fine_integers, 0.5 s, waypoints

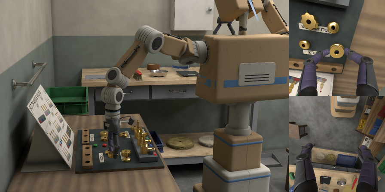R 393 -113 452, 0 0 -100, 0 100 0, 126, tips 0 -74 146, 0 74 147. L -173 681 60, 0 0 -100, -100 -5 0, 34, tips 0 26 145, 0 -25 146. Base. Camera -1484 967 609, 93 -29 -23, -30 -95 1
39252,-11273,45206,-5,-31391,65,12610,0,-7438,14612,0,7364,14674,-17318,68087,5989,22754,-21605,-7,3440,0,2560,14488,0,-2540,14552,0,0,0

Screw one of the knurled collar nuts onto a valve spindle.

39181,-11435,45227,-1,-31406,53,12610,0,-7436,14613,0,7360,14675,-16739,60680,14914,30677,-6747,-14,1944,0,-89,13403,0,1266,12824,10,-2,-1
